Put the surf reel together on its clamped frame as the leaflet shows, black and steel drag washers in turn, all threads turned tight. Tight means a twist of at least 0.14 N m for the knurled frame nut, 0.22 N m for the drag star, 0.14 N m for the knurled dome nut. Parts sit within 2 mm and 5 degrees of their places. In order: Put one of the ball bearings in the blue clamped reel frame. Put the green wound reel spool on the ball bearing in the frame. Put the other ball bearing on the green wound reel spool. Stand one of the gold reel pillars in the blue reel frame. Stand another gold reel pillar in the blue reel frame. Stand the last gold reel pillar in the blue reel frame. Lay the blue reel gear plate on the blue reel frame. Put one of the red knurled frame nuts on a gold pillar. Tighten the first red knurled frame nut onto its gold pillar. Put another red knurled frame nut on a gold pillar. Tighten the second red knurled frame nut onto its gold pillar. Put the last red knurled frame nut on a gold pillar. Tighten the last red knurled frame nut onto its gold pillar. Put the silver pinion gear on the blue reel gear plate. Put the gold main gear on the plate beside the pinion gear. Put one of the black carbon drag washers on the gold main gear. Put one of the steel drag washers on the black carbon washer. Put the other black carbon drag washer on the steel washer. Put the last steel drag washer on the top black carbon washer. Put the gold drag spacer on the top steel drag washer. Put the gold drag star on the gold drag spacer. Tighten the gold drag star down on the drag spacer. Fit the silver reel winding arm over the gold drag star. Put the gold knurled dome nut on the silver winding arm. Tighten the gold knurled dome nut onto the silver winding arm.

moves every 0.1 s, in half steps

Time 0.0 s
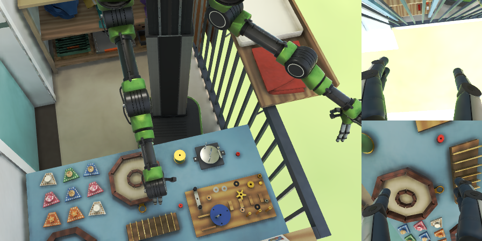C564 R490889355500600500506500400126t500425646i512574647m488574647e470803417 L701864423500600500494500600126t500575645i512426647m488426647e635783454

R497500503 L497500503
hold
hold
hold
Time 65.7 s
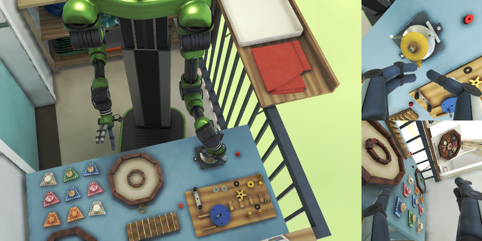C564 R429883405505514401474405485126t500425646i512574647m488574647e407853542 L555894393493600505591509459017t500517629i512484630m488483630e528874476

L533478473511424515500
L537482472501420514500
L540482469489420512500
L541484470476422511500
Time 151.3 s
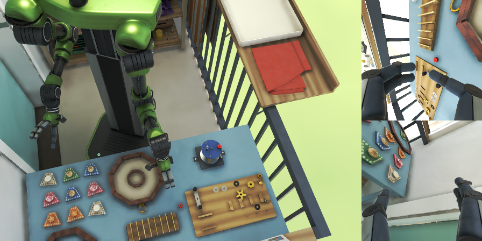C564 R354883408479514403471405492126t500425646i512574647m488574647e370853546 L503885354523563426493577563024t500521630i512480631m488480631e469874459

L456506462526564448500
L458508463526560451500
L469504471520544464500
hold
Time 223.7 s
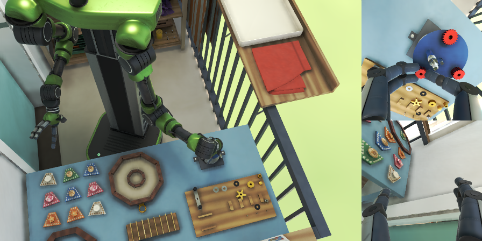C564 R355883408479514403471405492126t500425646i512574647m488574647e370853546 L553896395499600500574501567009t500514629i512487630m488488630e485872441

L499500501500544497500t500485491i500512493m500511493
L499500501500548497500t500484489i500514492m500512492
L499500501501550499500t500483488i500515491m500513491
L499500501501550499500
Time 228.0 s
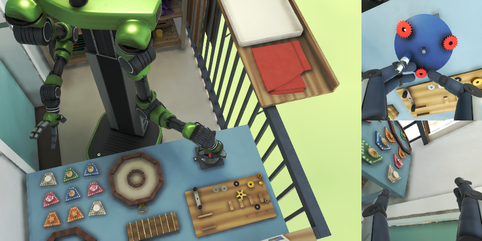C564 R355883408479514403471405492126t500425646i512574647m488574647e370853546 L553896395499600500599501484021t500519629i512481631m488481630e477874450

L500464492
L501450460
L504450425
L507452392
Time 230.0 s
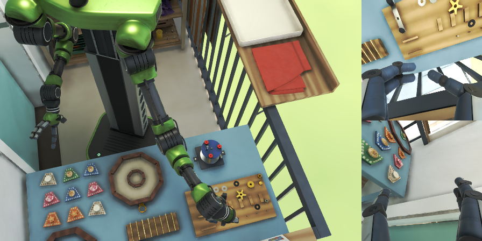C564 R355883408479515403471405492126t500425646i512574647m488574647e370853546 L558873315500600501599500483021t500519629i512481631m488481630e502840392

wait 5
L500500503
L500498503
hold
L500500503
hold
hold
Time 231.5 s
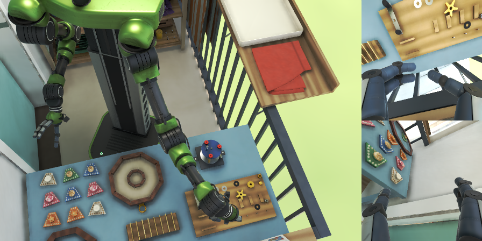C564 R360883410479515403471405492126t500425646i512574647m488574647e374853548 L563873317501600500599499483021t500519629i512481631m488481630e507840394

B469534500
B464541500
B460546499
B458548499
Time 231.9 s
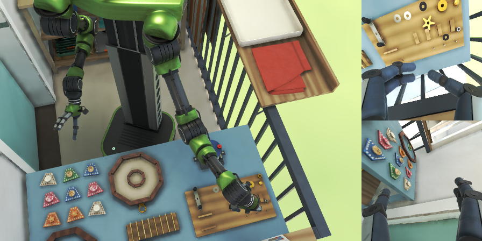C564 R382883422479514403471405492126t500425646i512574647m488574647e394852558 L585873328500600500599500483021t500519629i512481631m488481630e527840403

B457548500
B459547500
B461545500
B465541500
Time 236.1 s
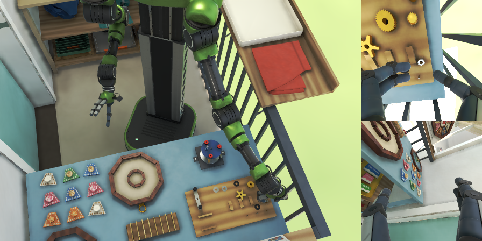C564 R419883439479514403471405492126t500425646i512574647m488574647e434853577 L622908345497600494600503499042t500530630i512471631m488471631e566843425

L494488492471432514500
L491492489468430511500
L490496488468428508500
L488498486466428504500
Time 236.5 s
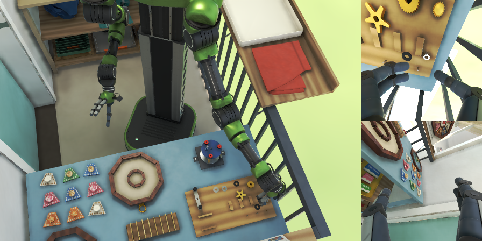C564 R419883439479514403471405492126t500425646i512574647m488574647e434853577 L621906343496597476593513535044t500531629i512470631m488470631e566845426

L488500486467428500500
L487504488467428497500
L487506488469428493500
L488510489470432491500
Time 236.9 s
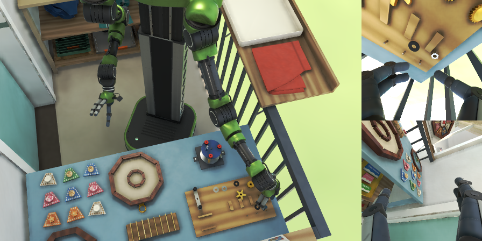C564 R419883439479514403471405492126t500425646i512574647m488574647e434853577 L619906340510591460573521565044t500531629i512470631m488470631e563848429

L491516492473436488500
L493524496481454491500
L497532500487470493500
L499528501
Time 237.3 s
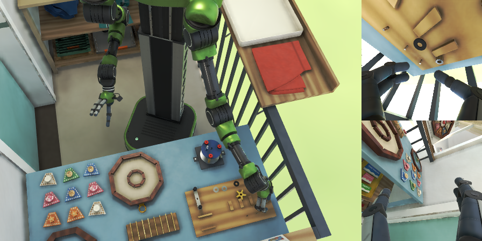C564 R419883439479514403471405492126t500425646i512574647m488574647e434853577 L619909339527585454553527580044t500531629i512470631m488470631e560850429

hold
hold
hold
hold
hold
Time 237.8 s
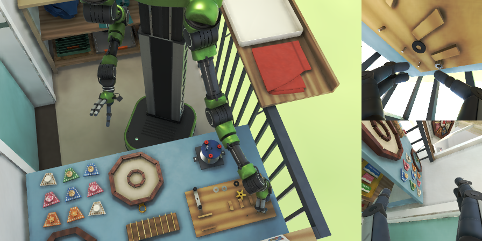C564 R419883439479514403471405492126t500425646i512574647m488574647e434853577 L619911339528584454551527581044t500531629i512470631m488470631e559850429

L499506501
L499510501
L499514501
L499516501
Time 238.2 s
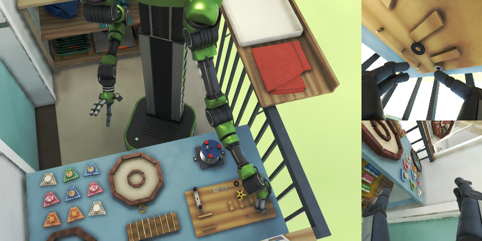C564 R419883439479514403471405492126t500425646i512574647m488574647e434853577 L618913339528584454551527581044t500531629i512470631m488470631e559850429

L499516501
L499514501
hold
hold
L500502500
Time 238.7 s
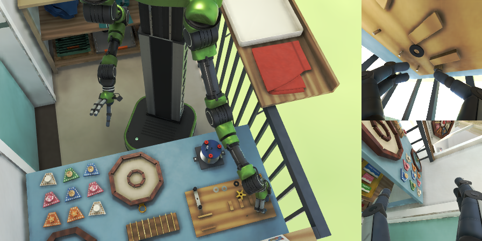C564 R419883439479514403471405492126t500425646i512574647m488574647e434852577 L618914339529584454551527581043t500530629i512470631m488470631e559850429

hold
hold
Lt500502501
hold
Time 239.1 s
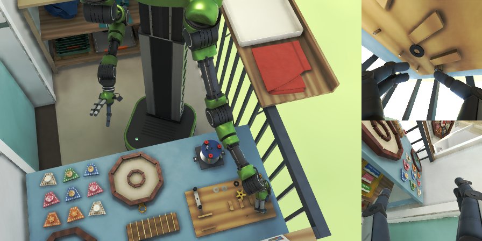C564 R419883439479514403471405492126t500425646i512574647m488574647e434853577 L618914339528584454551527581043t500530629i512470631m488470631e559850428

hold
hold
L503502494
L505500488
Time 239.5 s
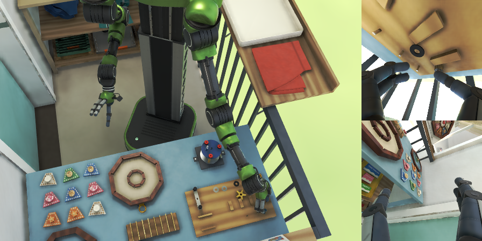C564 R419883439479514403471405492126t500425646i512574647m488574647e434853577 L619914339528584454551527581044t500531629i512470631m488470631e560849428

L509500481
L510500477
L512500475t500501501
L510498477
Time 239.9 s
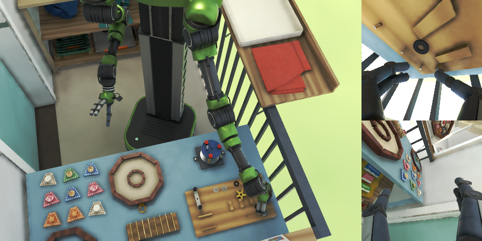C564 R419883439479514403471405492126t500425646i512574647m488574647e434853577 L620914336529584454551527581045t500532630i512470631m488470631e561845424

L508492486
L504482493
L501474499t500499500
L500468500t500499499
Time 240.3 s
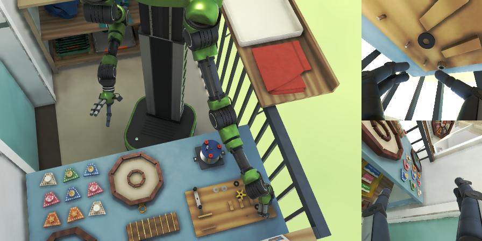C564 R419883439479515403471405492126t500425646i512574647m488574647e434853577 L621912334528584454551527581045t500532630i512470631m488470631e562843422

L499470501
L499474501t500499499
L499482501
hold
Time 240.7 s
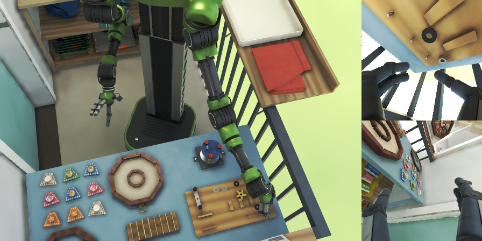C564 R419883439479514403471405492126t500425646i512574647m488574647e434853577 L621907334528584454551527581044t500531629i512470631m488470631e562844423

L500494500
hold
hold
hold
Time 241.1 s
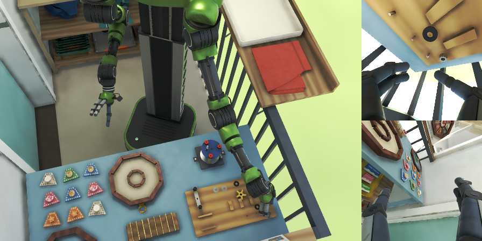C564 R419883439479514403471405492126t500425646i512574647m488574647e434853577 L621907333528584454551527581044t500531629i512470631m488470631e562844423

hold
L500472503t500492500i500509500m500509500
L500438503t500488500i500512500m500512500
L499400501t500488500i500512500m500512500
L499378501501504501500t500495498i500504498m500504498
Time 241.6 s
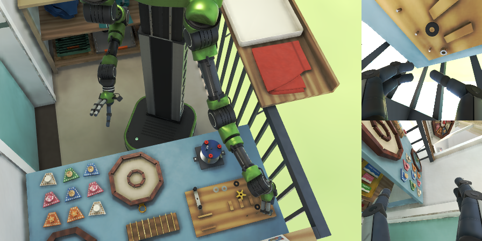C564 R419883439479515403471405492126t500425646i512574647m488574647e434853577 L621899334528584454551527581024t500521629i512480631m488480631e561845424

L500378500507524504500t500498500i500503500m500503500
L501390501514548508500t500495497i500504498m500504498
L504404501522568509500t500488494i500509496m500509496
L506410503526578507500t500499500i500502500m500501500
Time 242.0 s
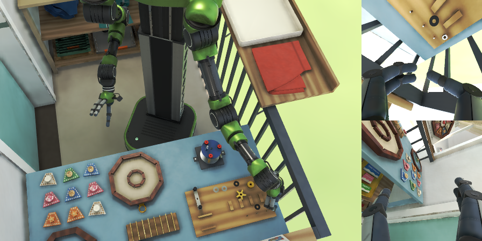C564 R419883439479514403471405492126t500425646i512574647m488574647e434853577 L621881333516588455566525571013t500515627i512485629m488485629e564843423

L509416508528582505500t500503503i500498502
L512420517528582502500m500496503
L520436535530582497500
L523458546530584495500i500499500
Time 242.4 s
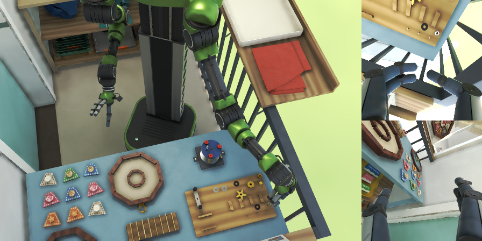C564 R419883439479514403471405492126t500425646i512574647m488574647e434852577 L622869335497594466590517539017t500518629i512483631m488483630e569838421

L521498542529584492500
L517536529526584489500
L508564515526584486500
L503578506523582484500
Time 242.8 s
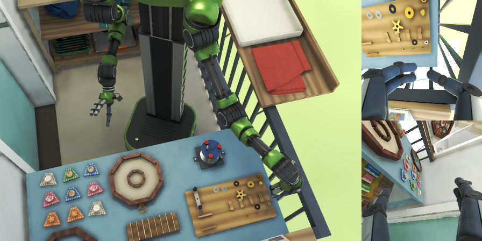C564 R419883439479514403471405492126t500425646i512574647m488574647e434853577 L625871341490598484599510497018t500518629i512483631m488483631e571838422

L499582501520582481500
L497586500518580478500
L499602501512566481500
L499618501508546486500
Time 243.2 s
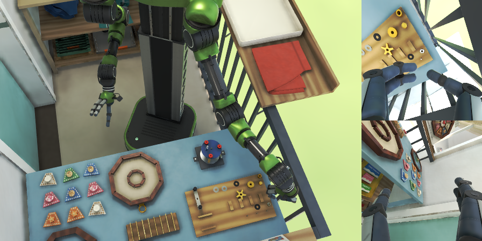C564 R419883439479515403471405492126t500425646i512574647m488574647e434853577 L625885341496600498590503456018t500518629i512483631m488483631e569841424

L499630501502526491500
L499632501
L499612501
L497586503
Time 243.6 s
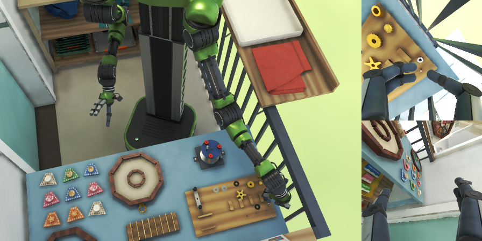C564 R419883439479515403471405492126t500425646i512574647m488574647e434853577 L625905341500600500584500446018t500518629i512483631m488483631e568843426

L499556501
L499532501
hold
hold
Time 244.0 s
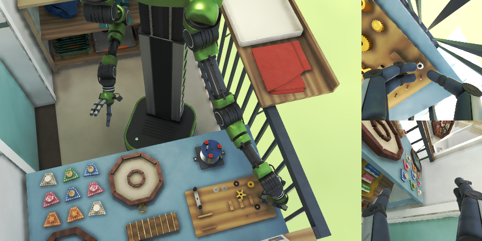C564 R419883439479514403471405492126t500425646i512574647m488574647e434853577 L625912341500600500584500446018t500518629i512483631m488483631e568843425

hold
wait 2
L499504501500498500500t500499500i500501500m500501500
L499508501500494500500
L499512501500492500500
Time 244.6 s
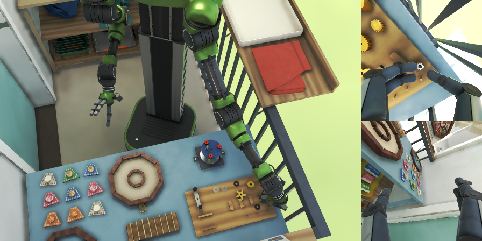C564 R419883439479514403471405492126t500425646i512574647m488574647e434853577 L625912341500600500585500447017t500517629i512484630m488484631e568843425

L497514500500490500500
L497516500500490500500
L496516502501490499500
L497516503500492500500
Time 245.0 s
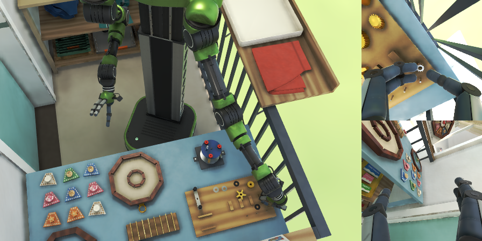C564 R419883439479514403471405492126t500425646i512574647m488574647e434853577 L625914341500600500588500452016t500517629i512484630m488484631e569841424

L497516503500494500500
L500516503
L499516501
L500516500500498500500
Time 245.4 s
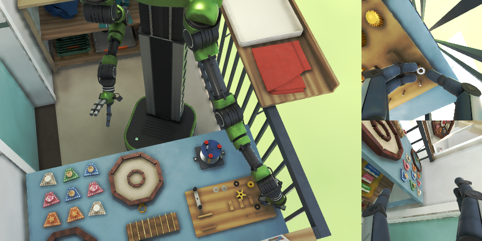C564 R419883439479514403471405492126t500425646i512574647m488574647e434853577 L624917342500600500589500454016t500517629i512484630m488484631e569840423

L500516500
L500516500
L499514501500498500500
hold
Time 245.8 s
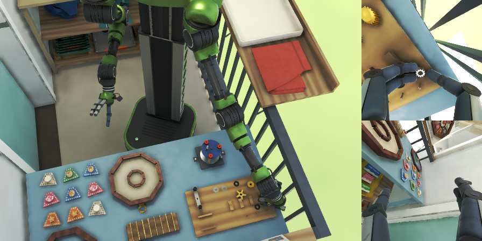C564 R419883439479514403471405492126t500425646i512574647m488574647e434852577 L625919341500600500589500455016t500517629i512484630m488484631e569838422

L499500501500500500500
hold
hold
hold
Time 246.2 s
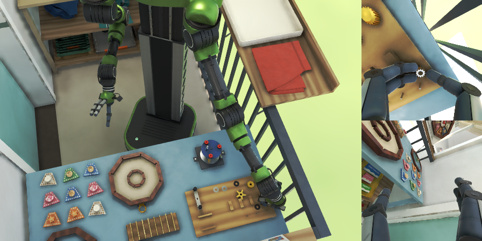C564 R419883439479515403471405492126t500425646i512574647m488574647e434853577 L625919341500600500589501455016t500517629i512484630m488484631e569839422

Li500500501
hold
L501504501
L501508501499498499500
hold
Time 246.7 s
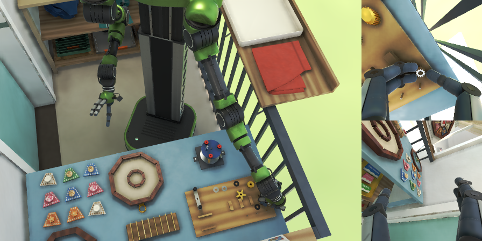C564 R419883439479514403471405492126t500425646i512574647m488574647e434852577 L625919341500600500589500455016t500517629i512484631m488484631e569838422

L500502500500500500500
L499502501
hold
hold
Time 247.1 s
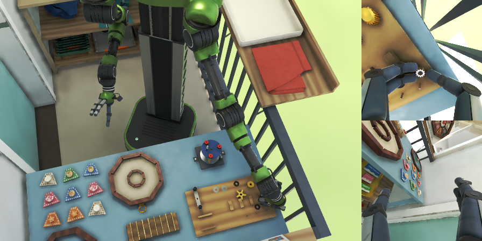C564 R419883439479514403471405492126t500425646i512574647m488574647e434853577 L625919341500600500589501455016t500517629i512484631m488484631e569838422

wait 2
Lt500499500i500501500m500501500
Lt500495500i500505500m500505500
hold
Lt500495500i500505500m500505500
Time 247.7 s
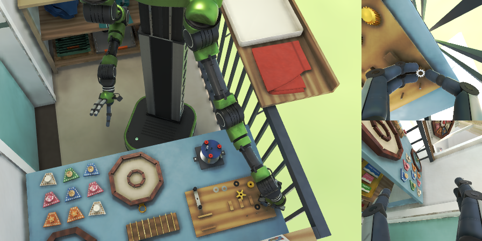C564 R419883439479514403471405492126t500425646i512574647m488574647e434852577 L625919342500600500589500455010t500514629i512487631m488487631e569839422

Lt500495500i500506499m500505500
Lt500499500i500506500m500505500
Lt500499499i500501499m500501499
L500502500t500497497i500503498m500502498
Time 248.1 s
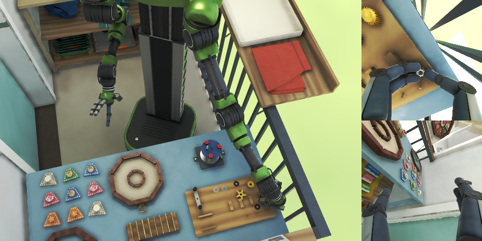C564 R419883439479514403471405492126t500425646i512574647m488574647e434852577 L624919342500600500589501455006t500513630i512489632m488490631e569839422

Lt500496497m500501498
Lt500495497m500502498
Lt500496499
hold
